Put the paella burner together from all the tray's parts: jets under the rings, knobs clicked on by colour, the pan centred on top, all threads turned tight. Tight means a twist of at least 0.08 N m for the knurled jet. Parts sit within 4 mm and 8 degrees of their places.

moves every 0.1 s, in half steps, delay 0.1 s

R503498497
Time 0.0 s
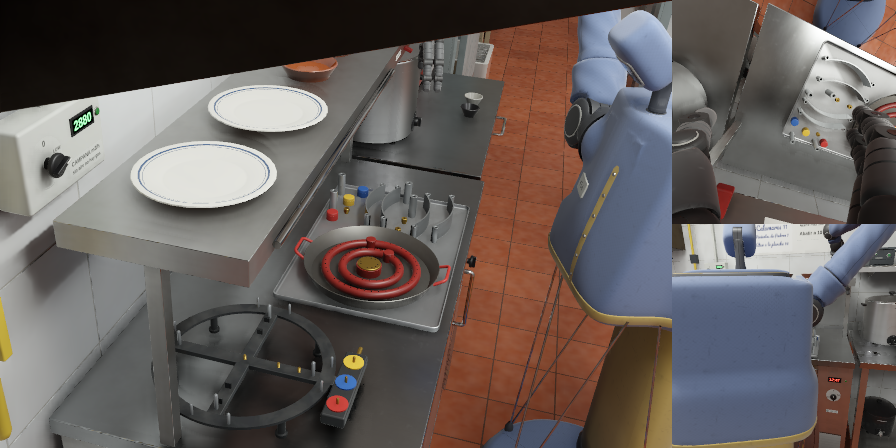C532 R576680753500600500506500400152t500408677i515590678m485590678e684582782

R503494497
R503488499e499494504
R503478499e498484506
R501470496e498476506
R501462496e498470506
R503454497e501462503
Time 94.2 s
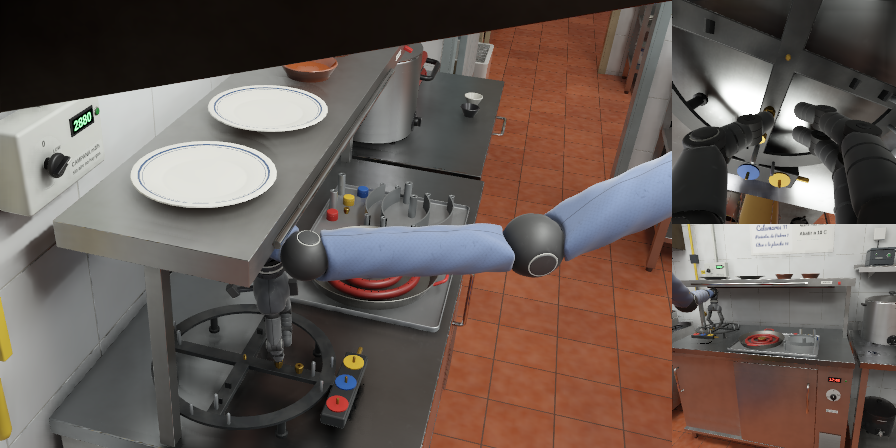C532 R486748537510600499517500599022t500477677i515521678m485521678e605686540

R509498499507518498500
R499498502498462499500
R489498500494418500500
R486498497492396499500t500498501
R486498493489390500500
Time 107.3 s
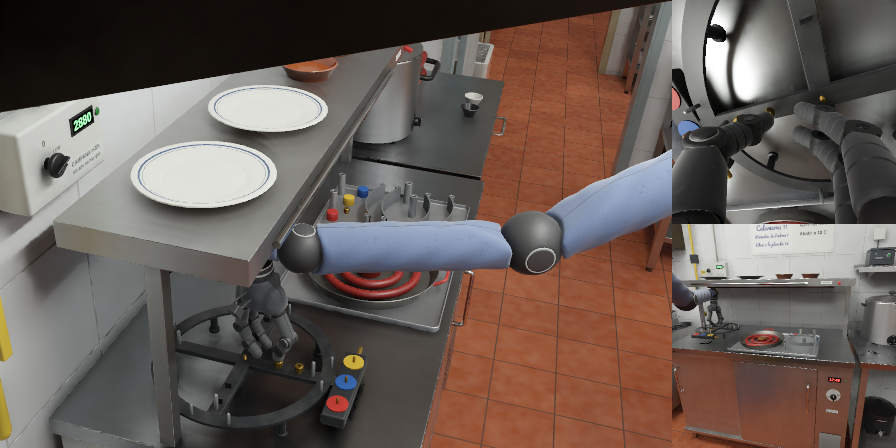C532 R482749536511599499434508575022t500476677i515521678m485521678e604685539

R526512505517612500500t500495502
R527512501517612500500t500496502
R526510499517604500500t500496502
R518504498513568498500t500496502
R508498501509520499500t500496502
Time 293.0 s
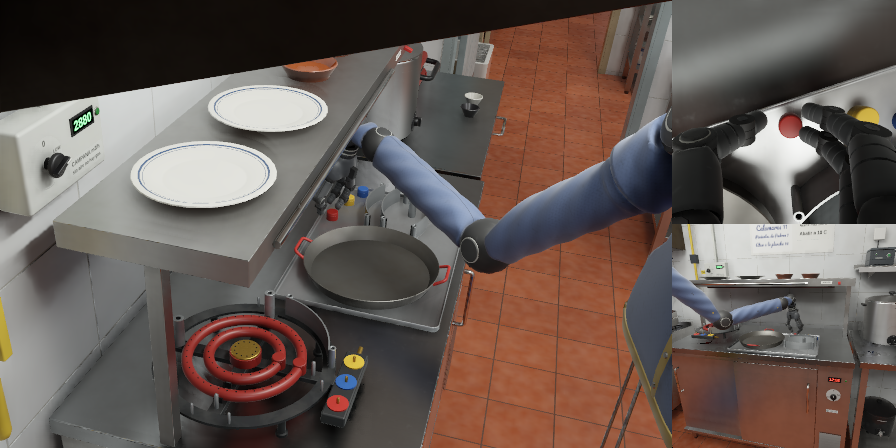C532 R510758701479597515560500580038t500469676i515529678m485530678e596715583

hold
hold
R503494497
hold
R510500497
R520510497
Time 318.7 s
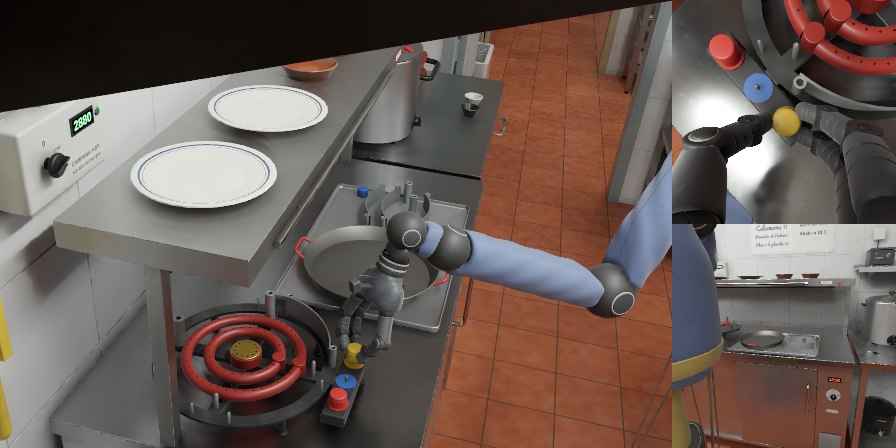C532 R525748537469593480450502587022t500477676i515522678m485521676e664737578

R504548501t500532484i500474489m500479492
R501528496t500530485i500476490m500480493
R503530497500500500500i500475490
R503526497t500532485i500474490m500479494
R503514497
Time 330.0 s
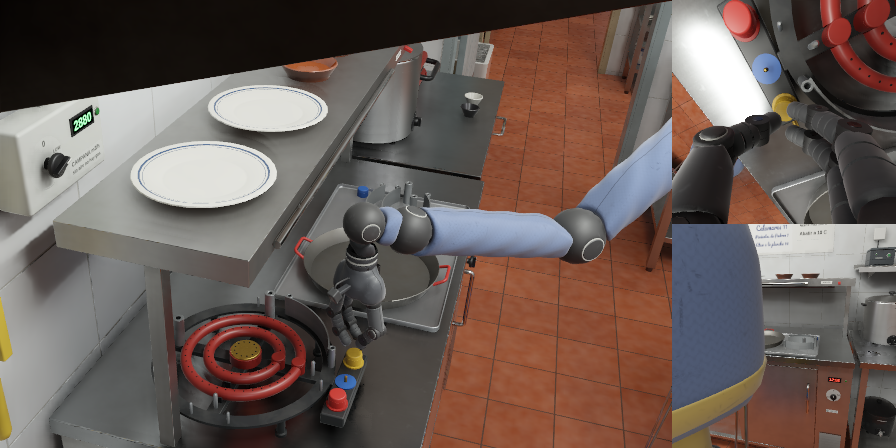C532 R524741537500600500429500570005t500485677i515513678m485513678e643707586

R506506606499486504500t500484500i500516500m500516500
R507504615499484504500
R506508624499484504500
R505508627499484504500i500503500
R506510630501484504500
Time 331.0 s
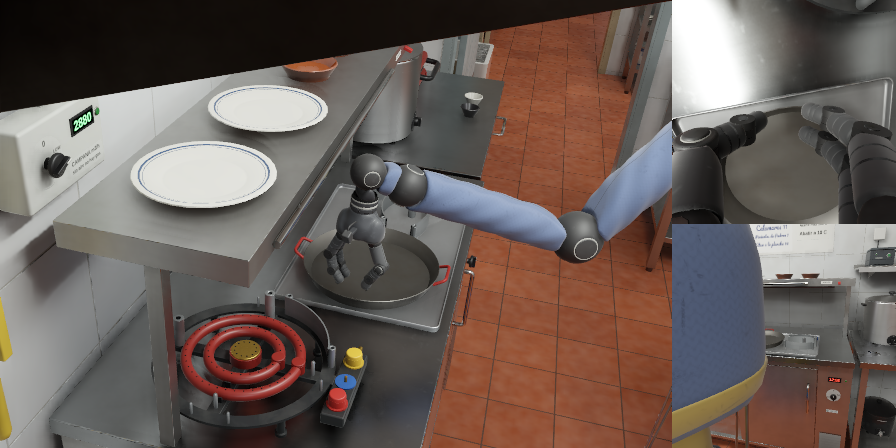C532 R524746603493600496412496546038t500469677i515529678m485529678e654723611

R506506636499482502500e494500547
R503504637500482500500
R502504635500482500500
R502502635500482500500
R504500636500484500500
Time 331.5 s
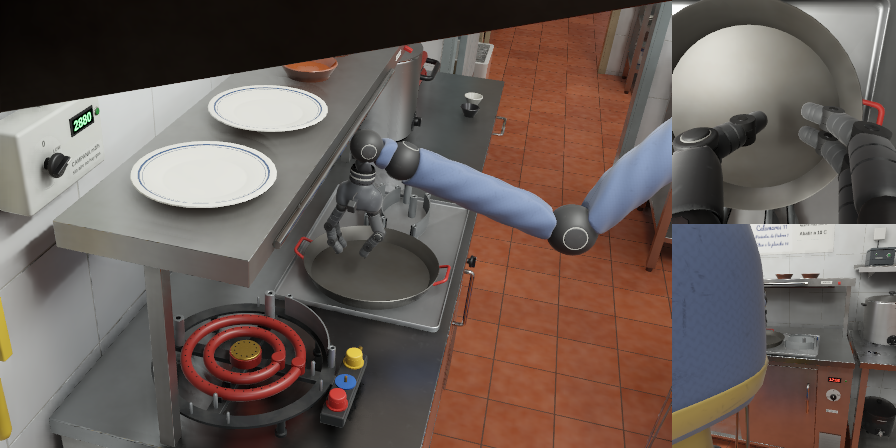C532 R524749639493600493405495531038t500469677i515529678m485529678e652722622

R504500636498484499500
R502498635497482497500
R501496637497482497500
R502494635497482497500
R506496634495482496500
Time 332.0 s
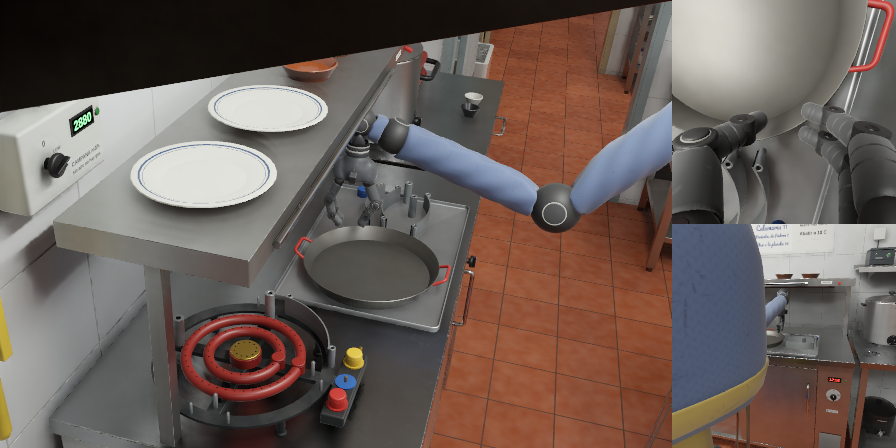C532 R524750676496599489401498515038t500469677i515529678m485529678e644714638

R508494635495484496500
R513494633493484495500
R520494626492484497500
R527494625492484499500
R533496619491484501500
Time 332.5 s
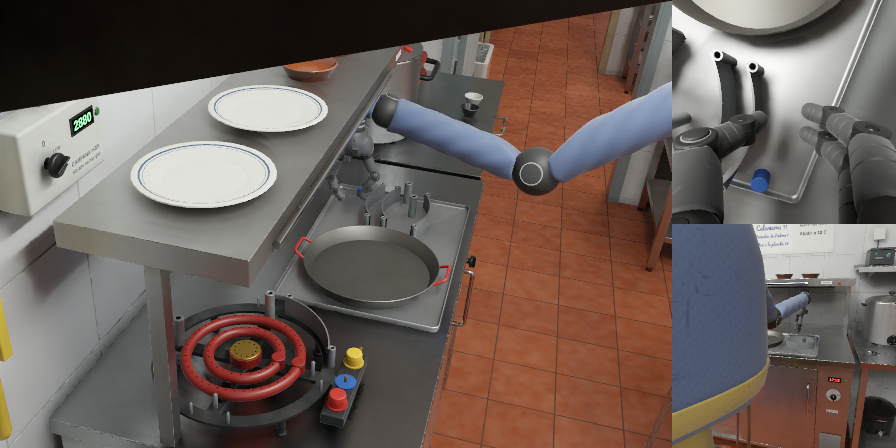C532 R526751711503598482400503500038t500469677i515529678m485529678e637700661

R538500612491486501500
R541504598492488504500
R539504580492488504500e507454581
R524500545e503464556
R510496514e500476534
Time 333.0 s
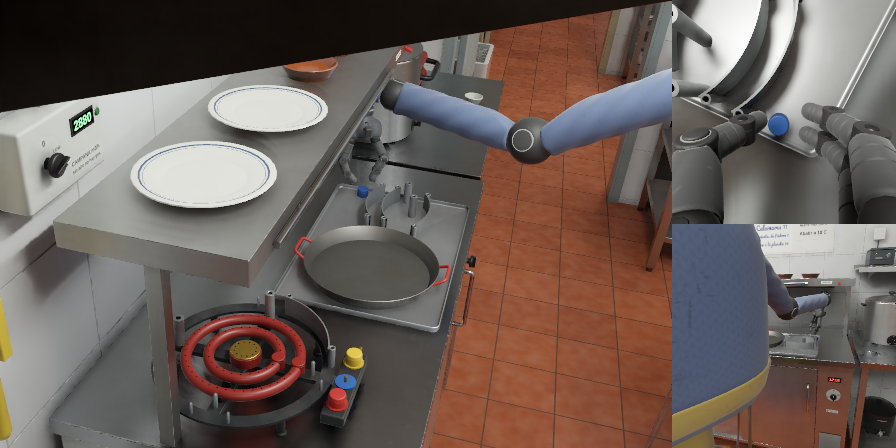C532 R535752737504596474401501487038t500469677i515529678m485529678e637690678

R504498495502500501500e499486519
R502494494
hold
hold
hold
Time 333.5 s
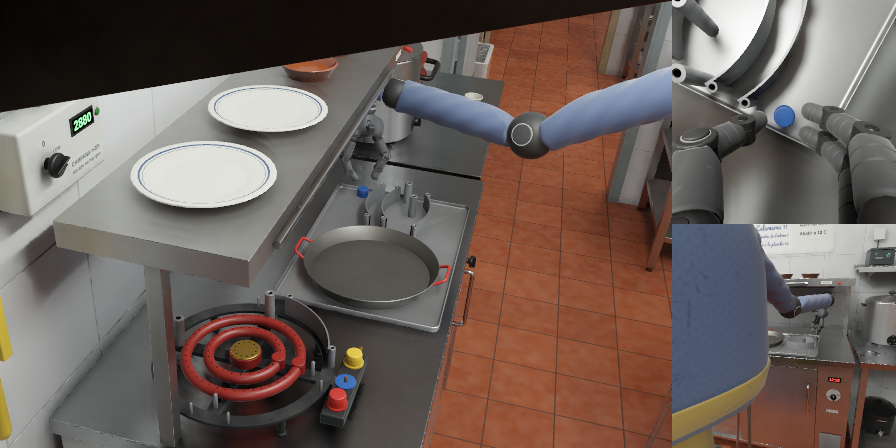C532 R535752738504597474401500487038t500469677i515529678m485529678e637691678

hold
R505494498
hold
hold
R503494499
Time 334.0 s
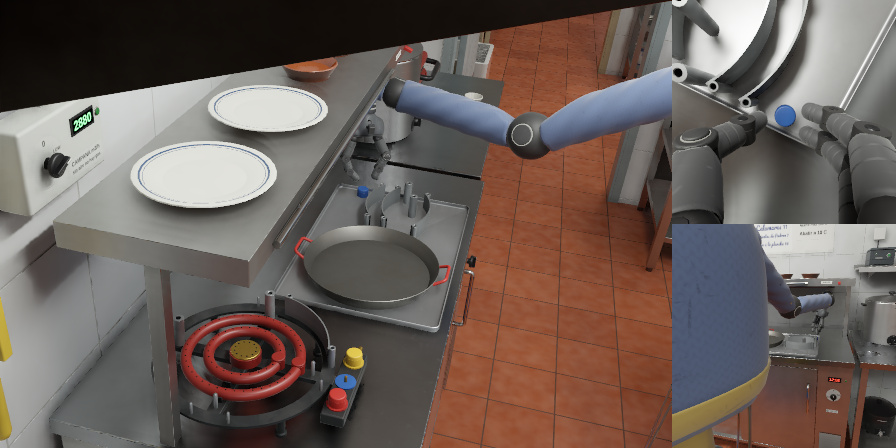C532 R536752738504597474401500487038t500469677i515529678m485529678e637691678

hold
R503508499
R503534497
R505550498
R505552498
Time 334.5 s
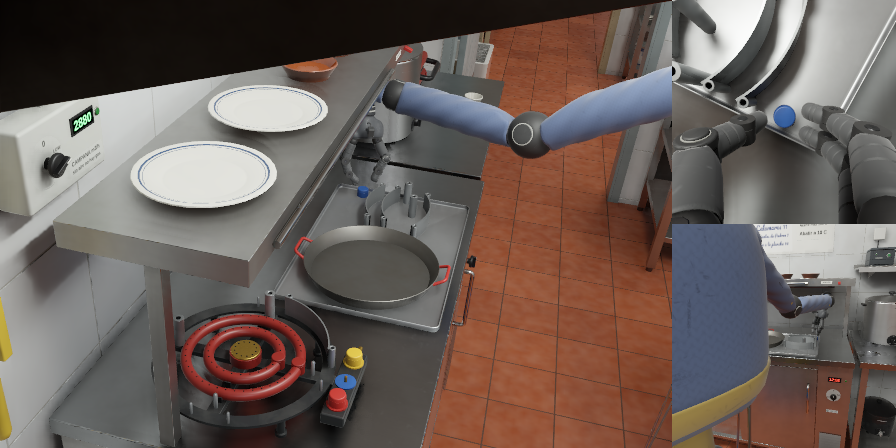C532 R535758738504597474401501487038t500469677i515529678m485529678e639691680

R507536498
R505514498
hold
hold
Rt500505500i500496500m500497501
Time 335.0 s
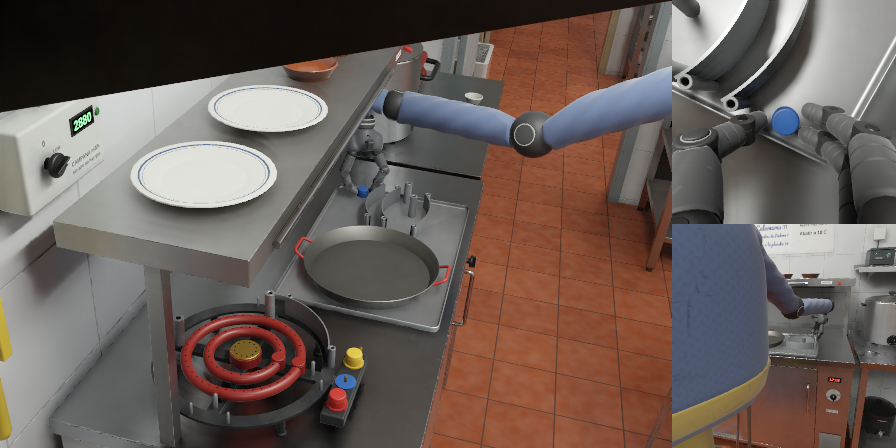C532 R536764738503597475401500487038t500469677i515529678m485529678e640691682

Ri500495500m500496501
Rt500505500i500495500
Rt500505500i500495500m500495500
Rt500505500i500495500m500495500
Rt500502500i500499500m500495500
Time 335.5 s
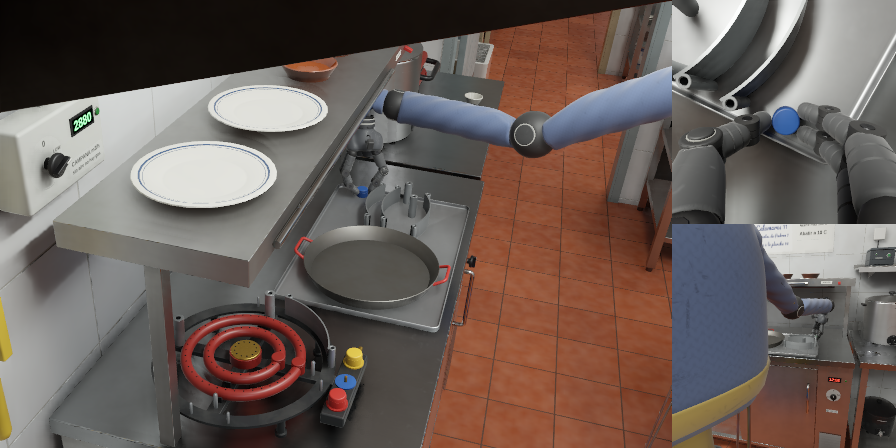C532 R535764738503597475401500487029t500475677i515524678m485527678e640691682

Rt500500499m500495500
Rm500495500
Rt500507498i500494498m500496499
Rt500520493i500485495m500488496
Rt500531486i500477491m500479492
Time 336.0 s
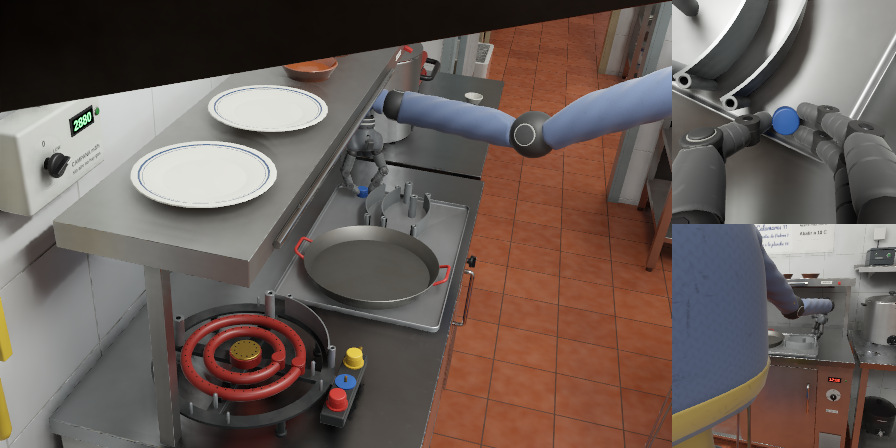C532 R535764738503597475401500487024t500476676i515523678m485523678e640692682

Rt500533484i500474489m500476490
R502494494500500500500i500473489
R485478484504498508500t500530485
R465458468509494516500
R459444438513494524500t500526488i500477491m500480492
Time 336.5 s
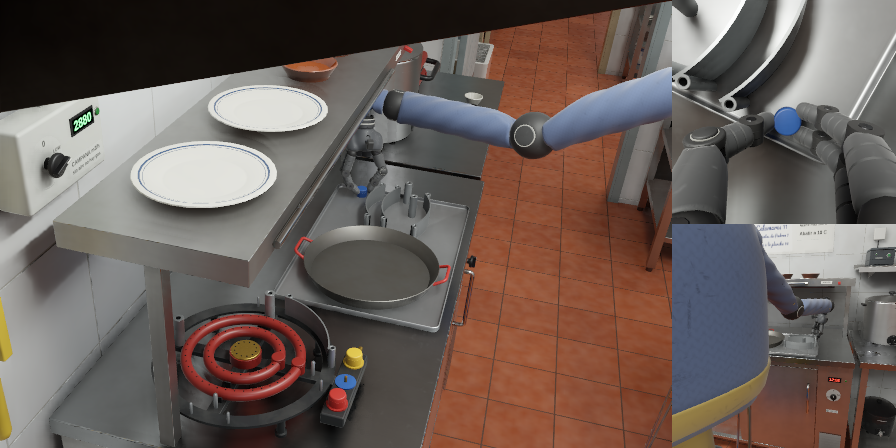C532 R533762736500597476401497486021t500479676i515523678m485522677e639694677

R465442415515496529500t500523490i500480493m500483494
R478448396514498531500t500526488i500477491m500480493
R488454393512498530500t500530485i500474489m500477491
R495460385508498531500i500473489m500476491
R502460377507500528500
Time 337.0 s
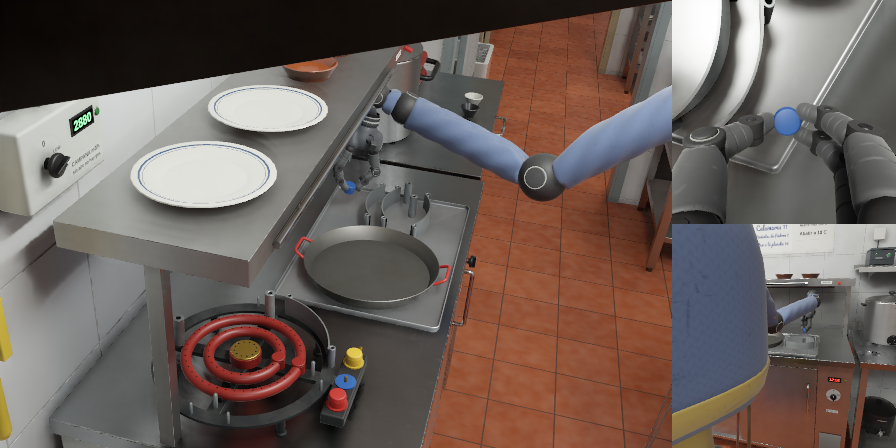C532 R525749713475596488405473481021t500479676i515523678m485522677e646714646

R506458366504500525500
R507454364502498518500e521528397
R507450364500496511500
R504450367500496506500
R502454367499496502500
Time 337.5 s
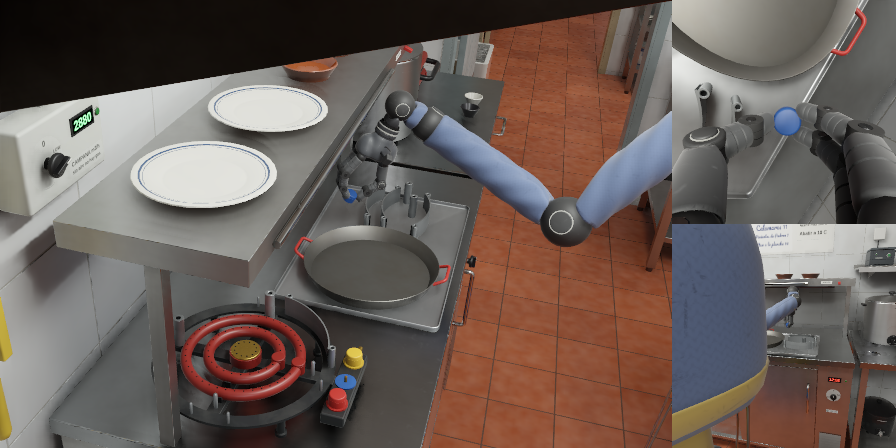C532 R526737678459591491412458479021t500479676i515523678m485522677e653722617

R501460370499494497500
R499468368498494495500
R499480370496494492500
R499490368497494490500m500477491
R499492370497494490500t500528486i500475490m500478491
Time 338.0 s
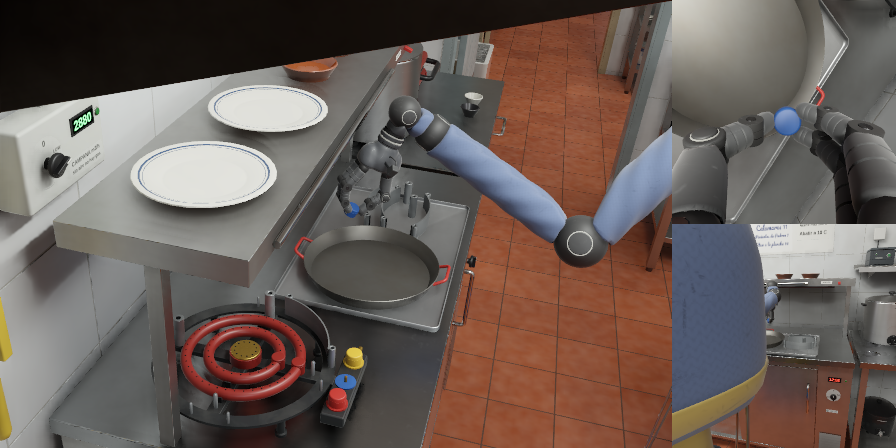C532 R526730643463592489411461475021t500479676i515523678m485522677e656723602

R499496370497494490500t500530485i500473489m500477490e498490459
R499498370495494490500t500527488i500476491m500479492e496486458
R499502370495494490500t500530485i500474489m500477490e495486462
R497500369497494490500t500527487i500476490m500479492e494484464
R499502370497494490500t500524489i500478492m500481493
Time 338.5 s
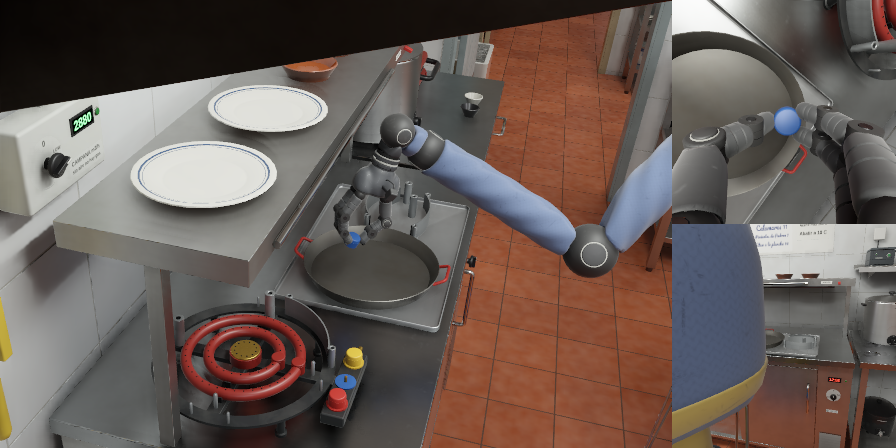C532 R525730609472595485409469471021t500479676i515523678m485522677e656720591

R499502370495494490500t500522491i500480493m500483494
R498500372495494490500t500525489i500477492m500481493
R497500369495494490500t500523490i500479492m500483493
R499502370497492490500i500480493m500483494
R497502369496492492500t500526488i500478491m500481492
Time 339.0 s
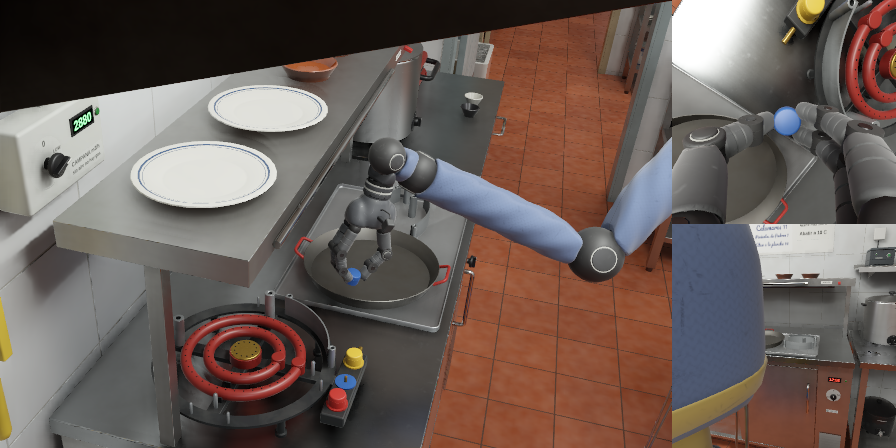C532 R524732574483597482408478467021t500479676i515522678m485522677e654715581

R497502373495494492500t500529486i500475490m500478491
R497504373495494490500t500531485i500473489m500477491
R496506377495494490500
R496512383495496490500
R495520398496496488500
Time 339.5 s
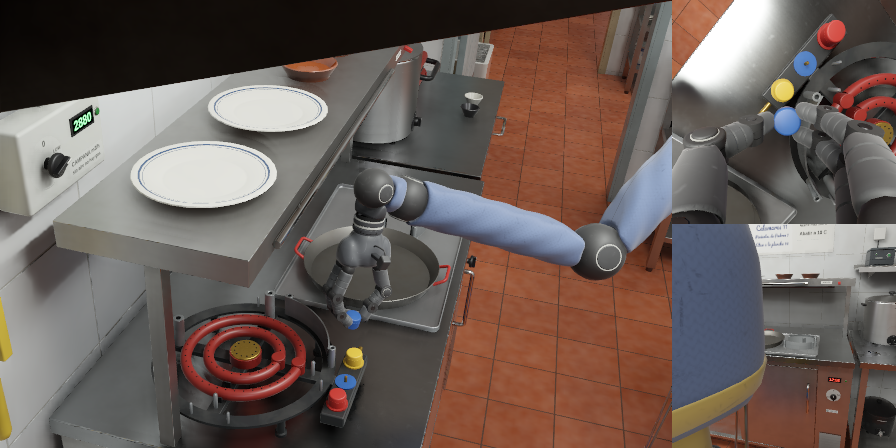C532 R523734540493597478408486462021t500479676i515522678m485522677e649706572

R493530414497496486500
R491542443495500483500
R490552469496502482500
R491540488498502487500
R499516497
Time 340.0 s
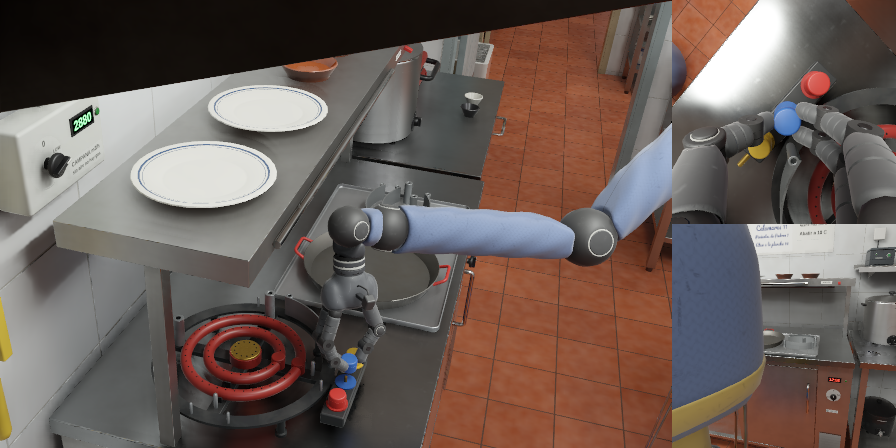C532 R520746523509597477408500461021t500479676i515522678m485522677e639695571

Rt500530485i500474489
Rt500525489i500478491m500481493
Rt500521491i500481493m500484494
R502496501499500497500
R501496503496500494500
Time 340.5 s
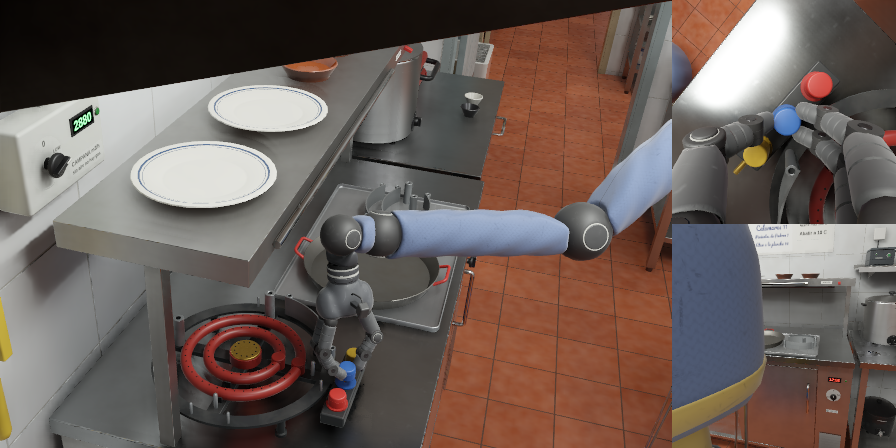C532 R520747523510597476408500462021t500478676i515522678m485522677e639695571

R501500504498500495500
R504508501499500497500
R504514499
R504516499
R504520499
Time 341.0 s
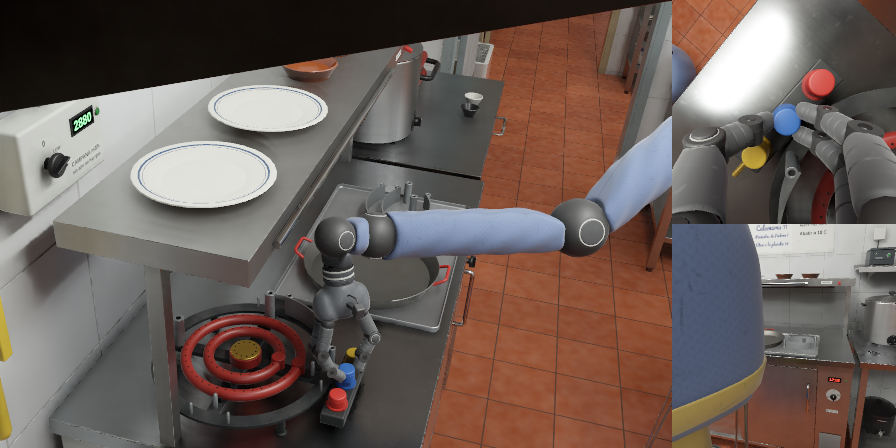C532 R520749523513596475408503462021t500478676i515522678m485522677e638693571

R504522499
R504524499t500523490
R504532499t500527488i500479492m500481493
R505534498t500530486i500476491m500479492
Rt500532484i500475490m500478491
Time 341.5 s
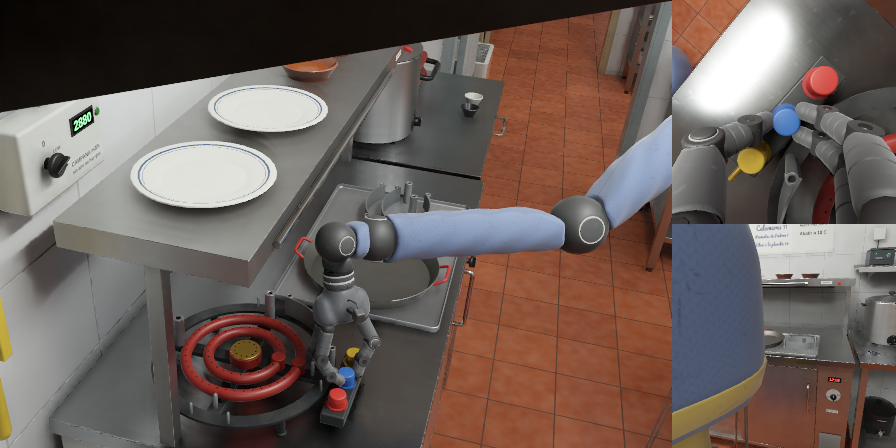C532 R520752523512596474408501462021t500478676i515522677m485521676e636693573

R507522498
R506508500
R504498499
R505490498
R507486498
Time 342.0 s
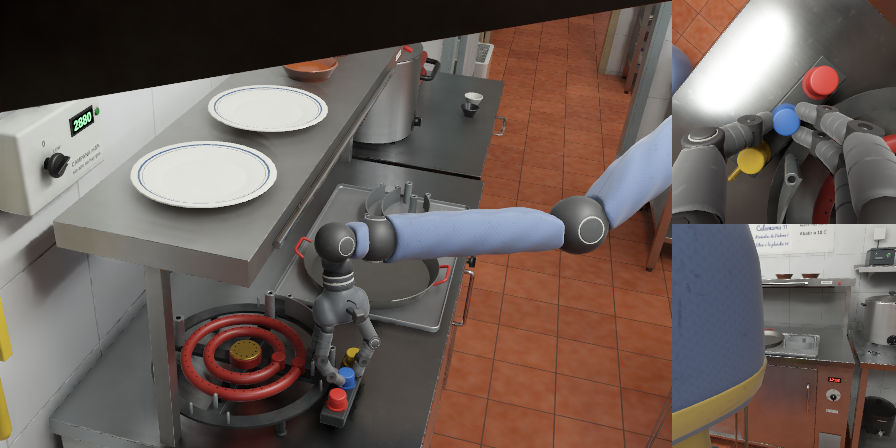C532 R520751523513596475408502461021t500478676i515522677m485521677e637694572

hold
hold
R504488499t500529487i500477491m500479492
Rt500513495i500489497m500490497
Rt500499500i500499500m500500499
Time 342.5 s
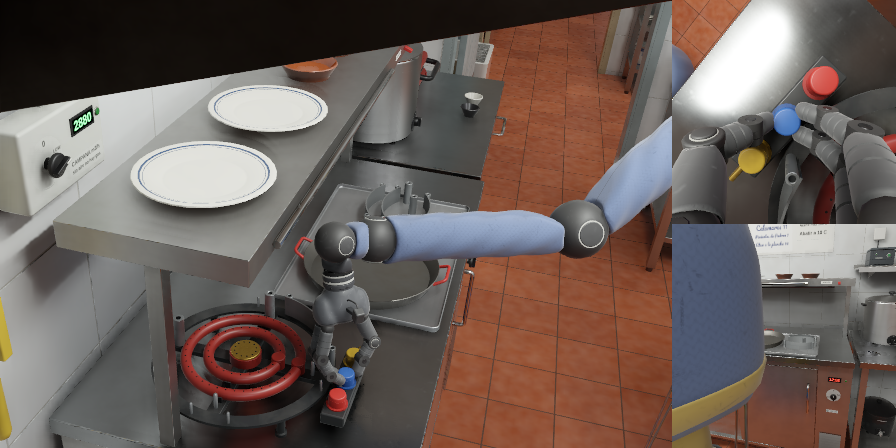C532 R520751523513596475408502462021t500478676i515522678m485522677e638694572

Rt500498500i500501500m500502500
Rt500497500i500502500m500503500
Rt500497499i500503499m500503499
Rt500495500i500505500m500504500
Rt500495500m500505500
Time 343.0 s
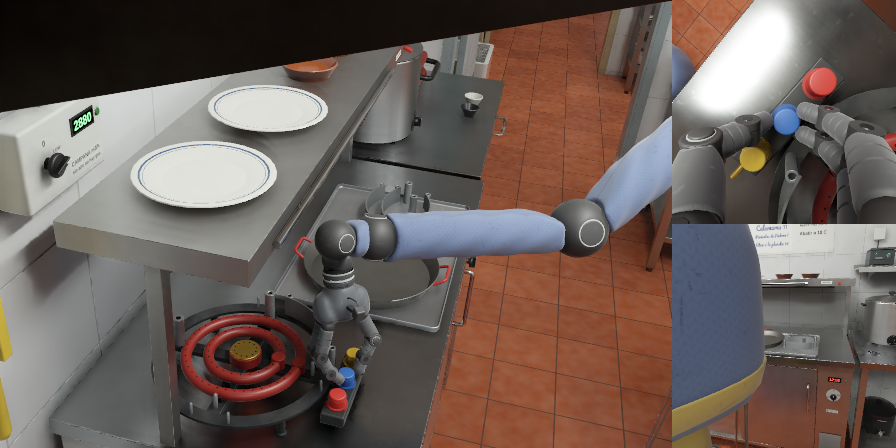C532 R520750523513596475408502462029t500474676i515525678m485526677e638694572

Rt500496501i500503500m500504501
Ri500502500m500502501
R504494499t500498501
R506478500503512503500
R508456501508532507500
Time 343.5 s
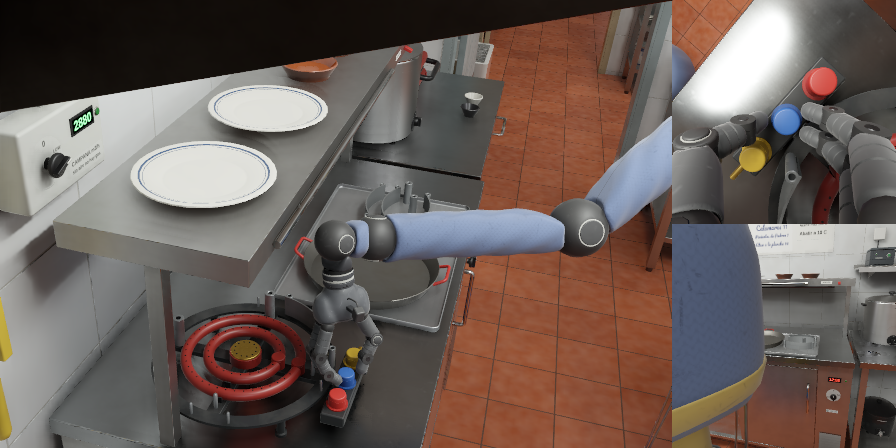C532 R520750523513596475407502462038t500469677i515529678m485530678e639695571

R512444507509548510500
R517442513509560510500
R521458523506568507500
R522474532504572506500
R520490539503574503500
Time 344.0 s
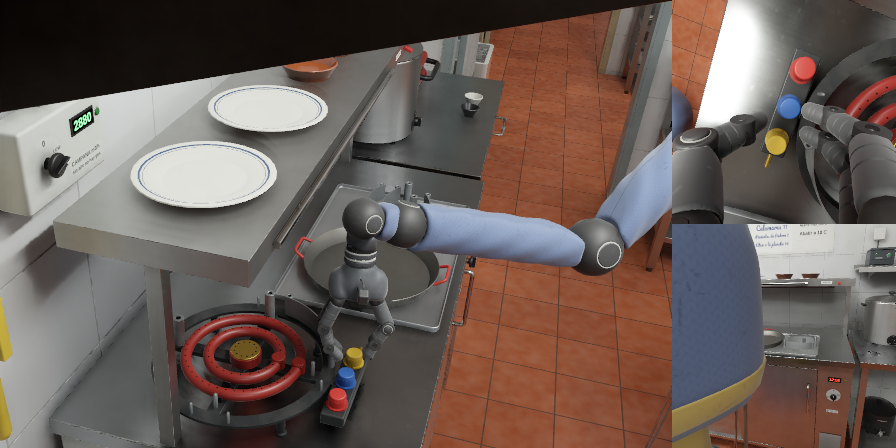C532 R523738527494598479401496512038t500469677i515529678m485530678e651709574

R520500539499576502500
R515516535495574502500
R509530529493570502500
R502540518494562500500
R495544509494554498500
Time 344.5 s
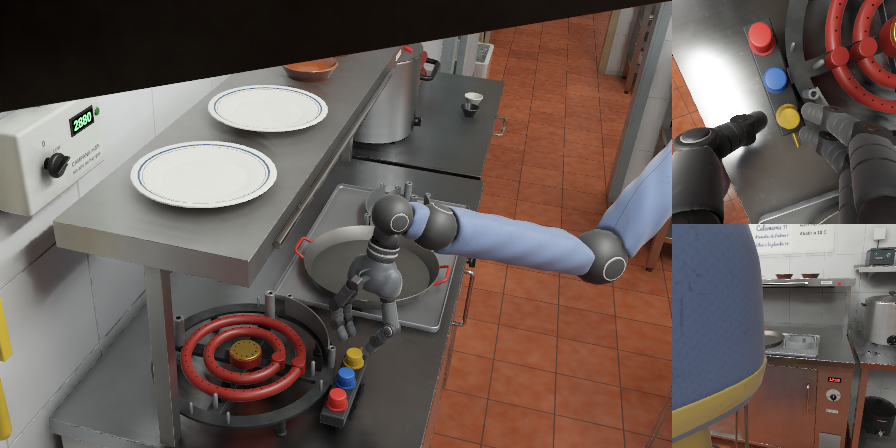C532 R526742536480597484430497572038t500469677i515529678m485530678e658720586

R497532503496534499500
R500510500497514501500
hold
hold
R504508499
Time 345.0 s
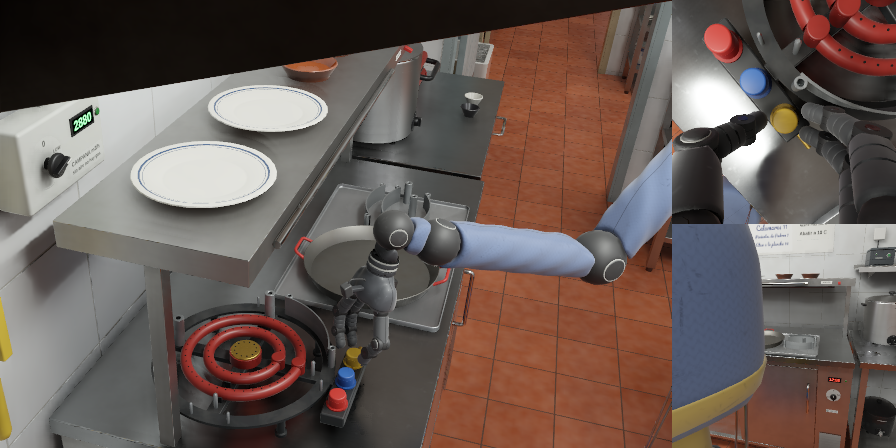C532 R524748537478597486447500585038t500469677i515529678m485530678e659721587

R504520499
R504516499
hold
R503496499
hold
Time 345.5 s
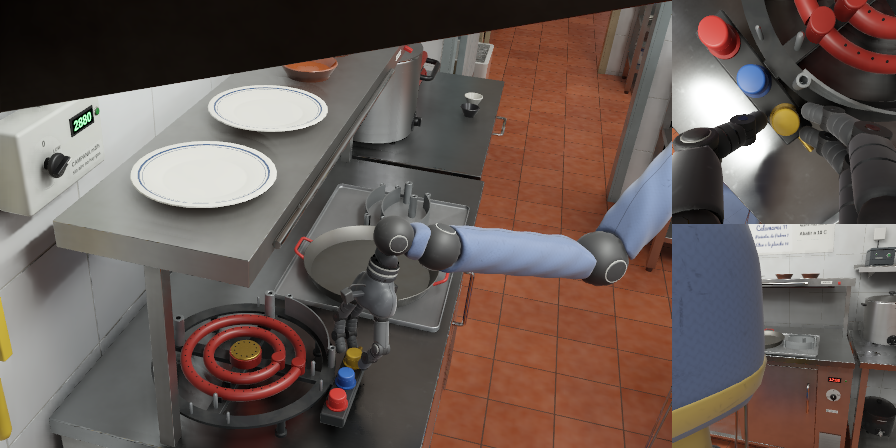C532 R525751537478597486446500584038t500469677i515529678m485530678e659722587

Rt500505500i500496500m500496500
Ri500495500m500495500
Rt500506500m500495500
Rt500505500i500495500m500495500
Rt500505500i500495500m500495500
Rt500501500m500495500
Rt500502499i500499500m500499500
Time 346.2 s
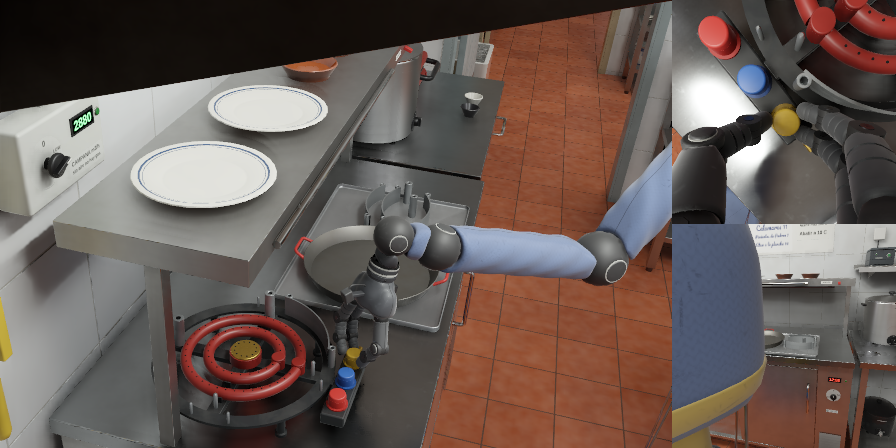C532 R525751537478597486446500584025t500475677i515523678m485523679e659722587

Rt500514495i500491497m500490497
Rt500526489i500482493m500481493
Rt500534483i500475489m500474489
R502498501
R502508501i500475490m500474489
R504518501
R504526501
R502534501
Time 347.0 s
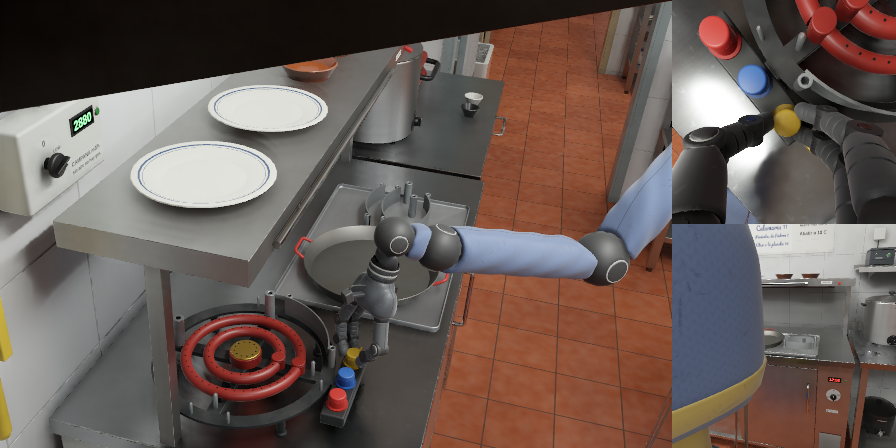C532 R525751537478596485446500584020t500479676i515521677m485522678e660722587

R502534501
R504532501
R504520501
R504508501
R504496501
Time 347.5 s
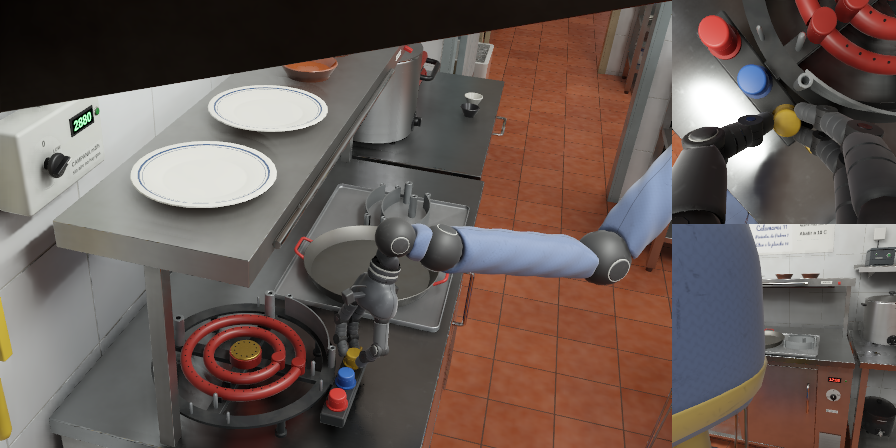C532 R525751537477596486446500584020t500479675i515521677m485522677e659721587

R504488501
R504488501
hold
hold
Rt500517494i500487496m500487496
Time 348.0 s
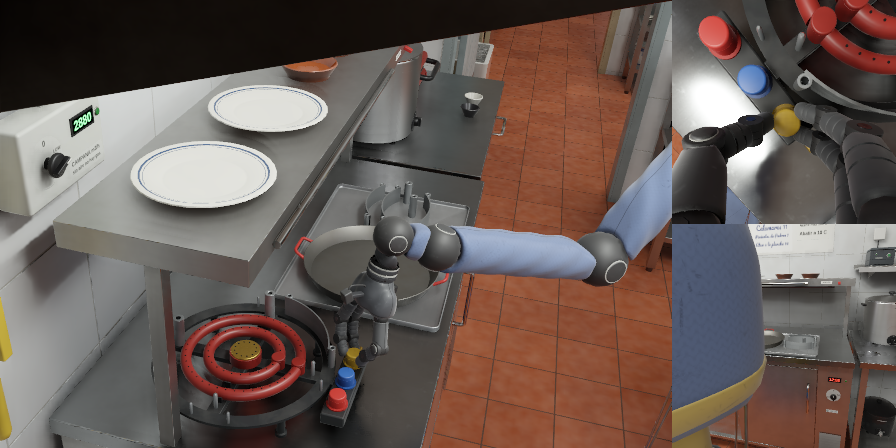C532 R525751537478597486446500584020t500479675i515521677m485522678e660722587

Rt500499500i500499500m500499500
Rt500499500i500501500m500501500
R502490501t500498499i500502499m500502499
Rt500498499i500504499m500503499
Rt500495500i500506500m500505500
Rt500494501i500506501
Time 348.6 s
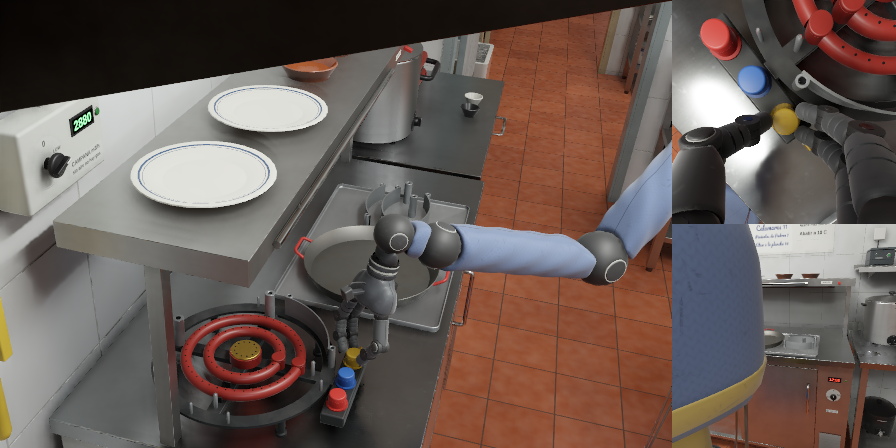C532 R524750537478596486446500584027t500475675i515524677m485525678e659721587

hold
Rm500502500
hold
R504492499i500501500
R504484499
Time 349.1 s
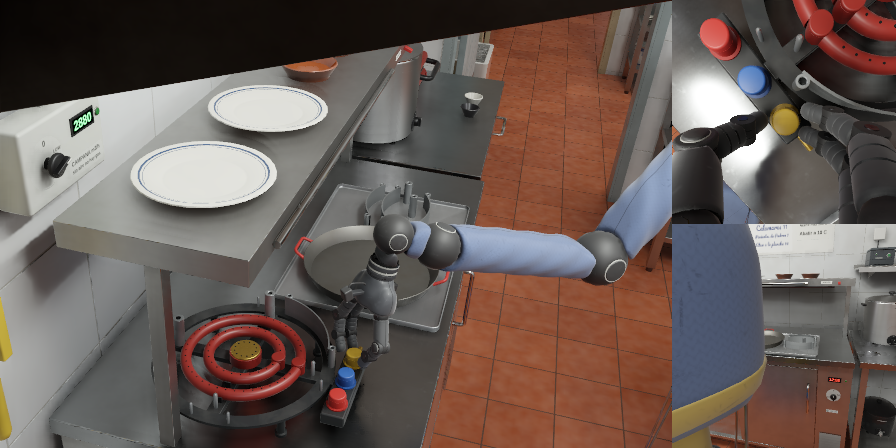C532 R525750537478597486446500584037t500470676i515529678m485529678e659721587

R503476499
R503470499
R503472499
hold
hold
